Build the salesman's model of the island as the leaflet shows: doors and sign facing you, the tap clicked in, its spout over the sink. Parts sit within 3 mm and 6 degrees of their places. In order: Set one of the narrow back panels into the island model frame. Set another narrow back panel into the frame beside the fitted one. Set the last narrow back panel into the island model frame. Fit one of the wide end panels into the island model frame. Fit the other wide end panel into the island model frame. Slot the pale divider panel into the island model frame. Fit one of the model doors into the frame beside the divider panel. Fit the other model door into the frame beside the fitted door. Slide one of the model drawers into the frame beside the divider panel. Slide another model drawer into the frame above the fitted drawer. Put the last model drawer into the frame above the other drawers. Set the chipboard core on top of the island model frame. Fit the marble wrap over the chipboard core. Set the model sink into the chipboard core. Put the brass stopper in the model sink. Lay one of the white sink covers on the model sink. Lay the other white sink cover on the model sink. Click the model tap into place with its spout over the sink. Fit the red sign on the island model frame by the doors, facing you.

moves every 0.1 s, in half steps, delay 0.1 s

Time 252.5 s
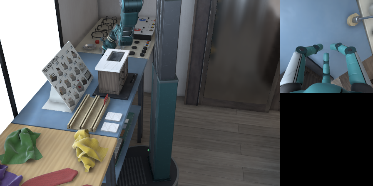C533 R446766776503598518598494519024t500480652i518510652m483510652e476696705

R497512477477526506500
R497506489489514503500
R499502496496504501500
hold
hold
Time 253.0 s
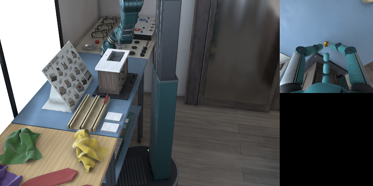C533 R445769770500600500600500499024t500480652i518510652m483510652e476694707

hold
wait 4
R501516499
R500532497
R500534500
R500528500
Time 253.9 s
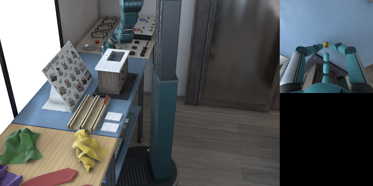C533 R445772769500600499600500499024t500480652i518510652m483510652e476693708

R500518500
hold
hold
Rt500502500i498499500m502499500
Rt500504500i496498500m504498500
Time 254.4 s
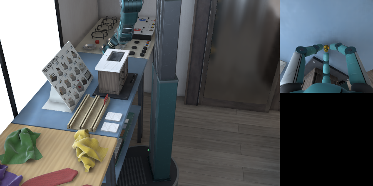C533 R445776770500600500600500499023t500480652i518510652m483510652e476691711

Rt500504500
Rt500504500i496498500m504497500
Rt500504500i496498500m504497500
Rt500504500i496498500m504497500
Rt500504500i496497500m505497500
